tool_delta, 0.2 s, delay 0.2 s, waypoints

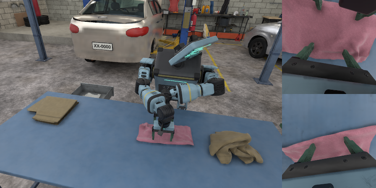R 141 741 738, 1 100 8, -99 0 11, 94. L 157 741 847, -2 98 -20, -99 0 11, 95. Base. Camera 1588, 1 51 86, 100 -2 0

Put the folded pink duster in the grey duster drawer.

R501500511500500500500 L498500510499500501500 B500500500
